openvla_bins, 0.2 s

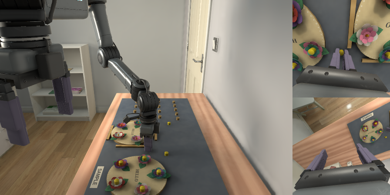R -173 39 335, 1 93 37, 30 -36 89, 94. L 10 209 830, 2 93 37, 20 -37 91, 15. Base. Camera 530, -1 -93 -37

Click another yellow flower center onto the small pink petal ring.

128 128 128 128 128 128 255 127 126 127 128 128 128 1 128 128 128
